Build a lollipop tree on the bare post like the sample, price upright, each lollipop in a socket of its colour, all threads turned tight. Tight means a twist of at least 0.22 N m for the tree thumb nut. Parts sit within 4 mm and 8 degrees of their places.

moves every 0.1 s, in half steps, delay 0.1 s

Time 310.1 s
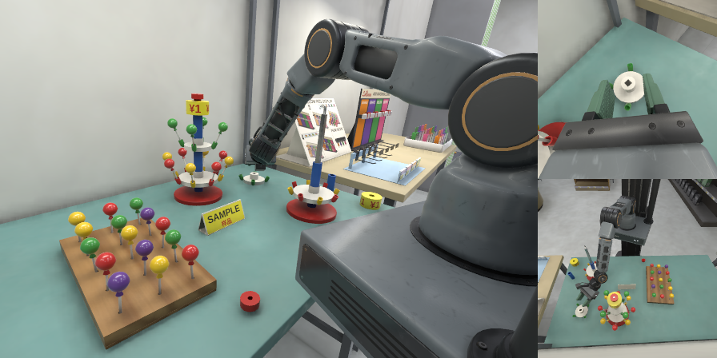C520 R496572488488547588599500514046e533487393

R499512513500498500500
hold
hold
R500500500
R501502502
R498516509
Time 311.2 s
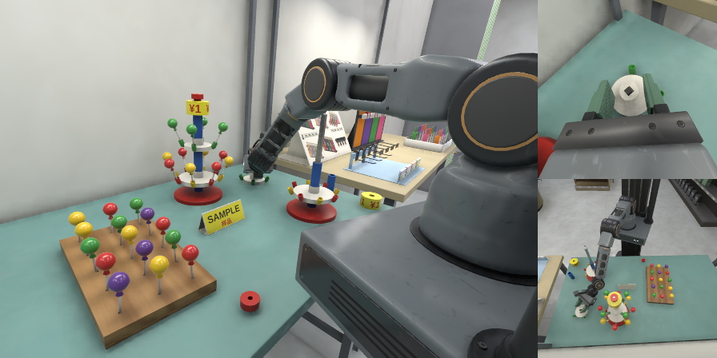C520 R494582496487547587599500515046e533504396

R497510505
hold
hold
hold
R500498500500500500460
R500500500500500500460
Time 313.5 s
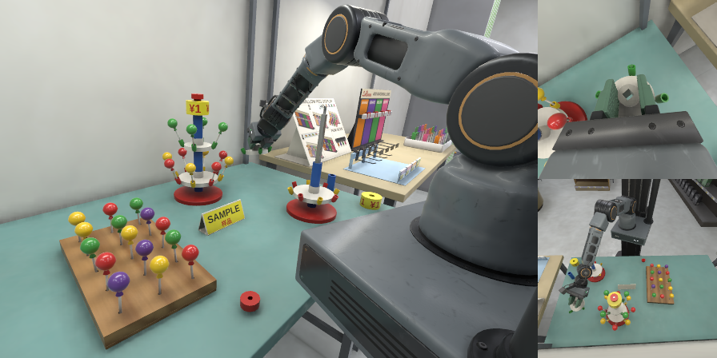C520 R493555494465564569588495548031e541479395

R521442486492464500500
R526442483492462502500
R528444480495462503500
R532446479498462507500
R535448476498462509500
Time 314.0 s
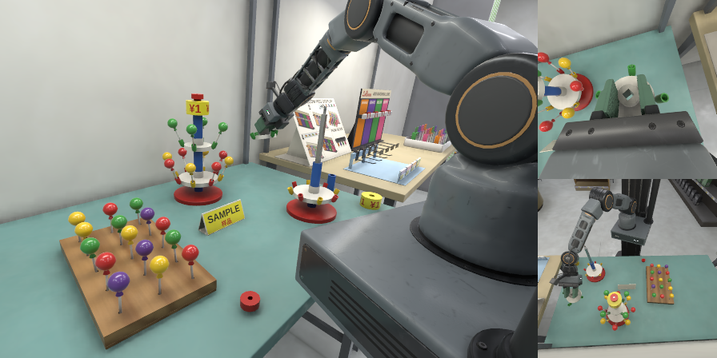C520 R499541490446568550568500574031e550469393

R537452476499462511500
R539454475499462513500
R540458473499462513500
R540458471501462512500
R541458466501462512500
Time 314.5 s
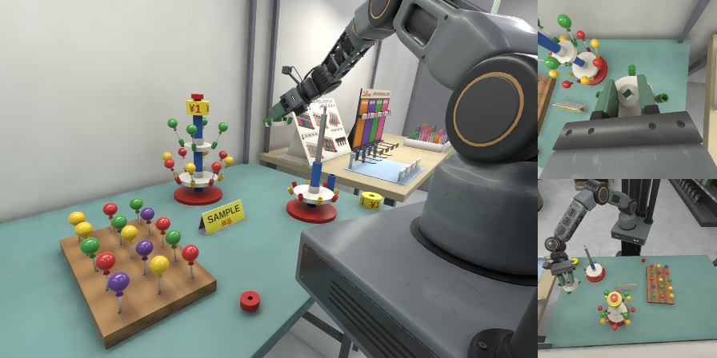C520 R509528483426562527539506592031e560464393

R540458463499462513500
R542458462499462511500
R544456462501462510500
R545454459503462510500
R546450461502462508500
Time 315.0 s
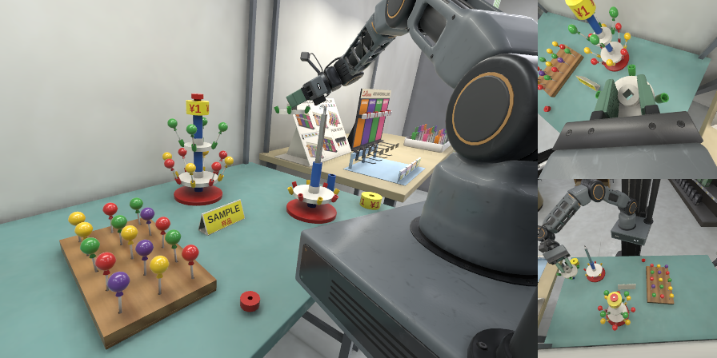C520 R519517474415553501505507600031e568463394

R541452468504466507500
R535458476506472507500
R527466485506478507500
R518476489505486505500
R509488496503492503500
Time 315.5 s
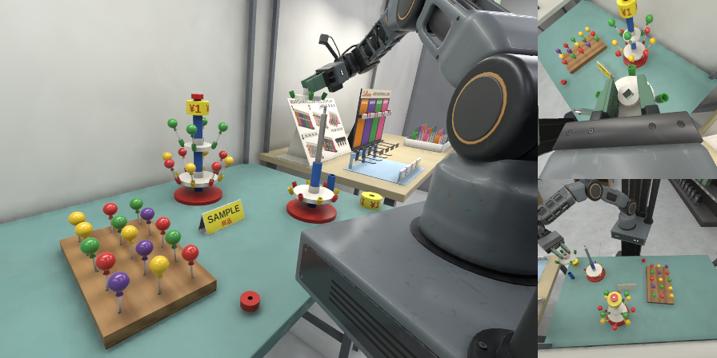C520 R530504466415547479476501597031e572463394

hold
hold
hold
hold
R504500484
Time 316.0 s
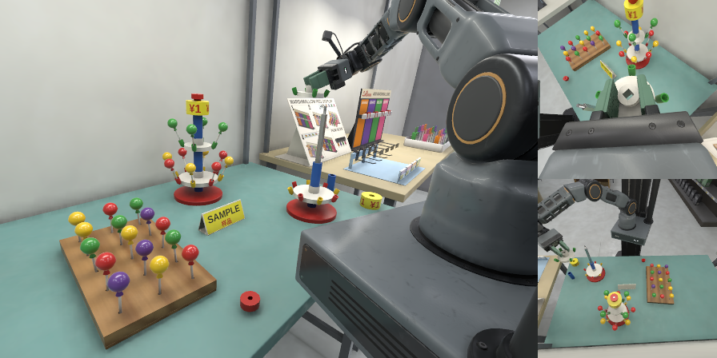C520 R530503466415547477474500597031e573464394

R508498469
R511496449
R515498438
R516500428
R517500425
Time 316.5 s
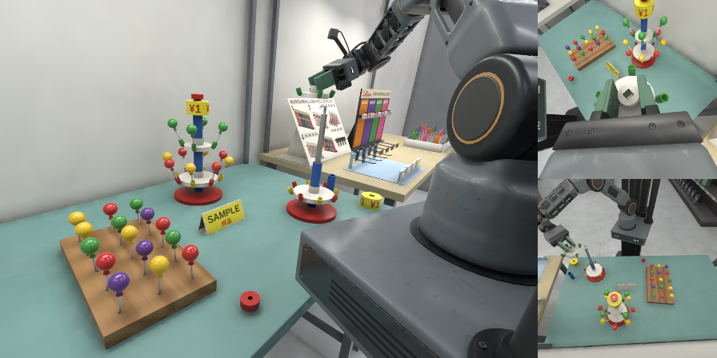C520 R533503455414546477474500597031e574454387

R517502429
R516506436
R512514451
R506520469
R503528487
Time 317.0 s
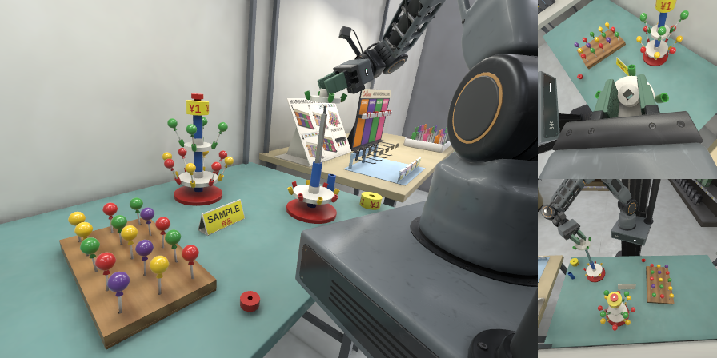C520 R537506438414547477474500597031e575443375

R501532496
R502530499
R500526500
R500522500
R500522500
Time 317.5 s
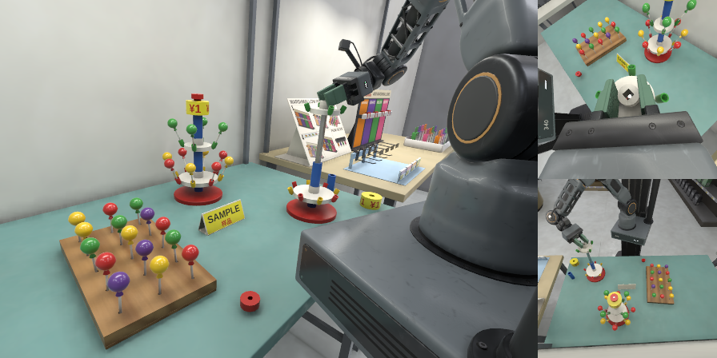C520 R537512437415547477474500597031e575444377

R500532500
R500546500
R500566500
R501584502
R500592500
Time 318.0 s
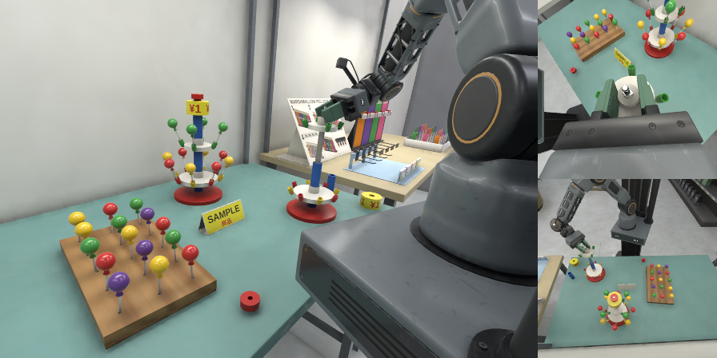C520 R537525437415547477474500597031e576448381

R500590500
R500576500
R500558500
R500540500
R500524500
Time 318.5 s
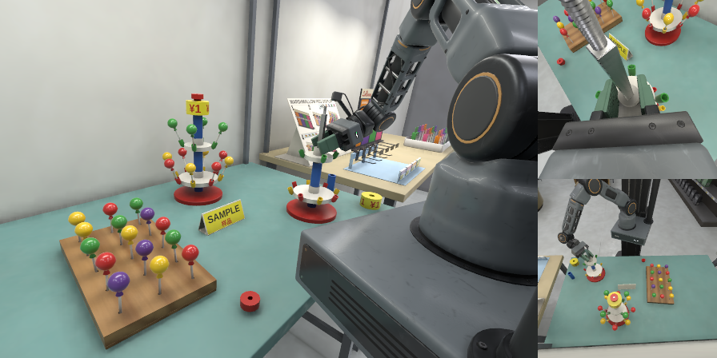C520 R537544437415546477474500597031e576459391

R500510500
hold
hold
R500500500
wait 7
R500500500500500500515
hold
hold
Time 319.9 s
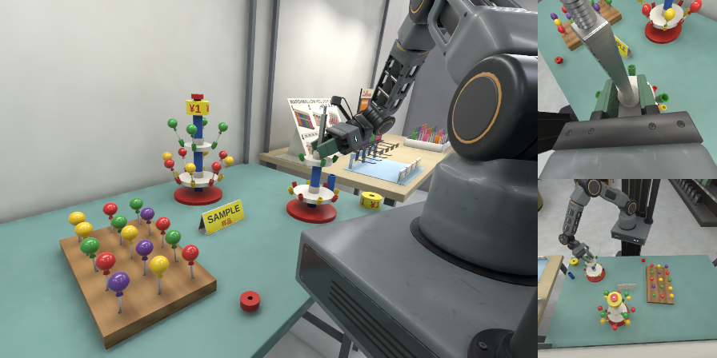C520 R537546437415547477474500597031e576460392

hold
hold
hold
hold
R507492502
R516478504
